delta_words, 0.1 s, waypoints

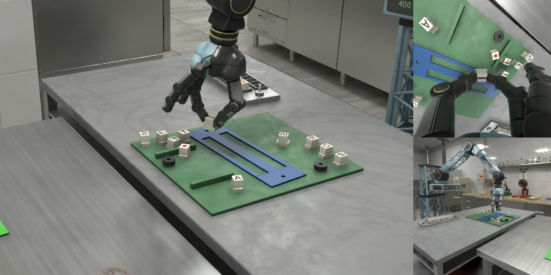R 23 590 1384, -11 99 6, -85 -12 51, 16, tips 0 -21 176, 30 98 175, 0 18 178, -30 98 175. Camera 702, 1 42 91, 100 -2 0

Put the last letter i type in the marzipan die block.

R right 20 away 120 ccw 12 close 15t500511496i500498501m500484494r500498501
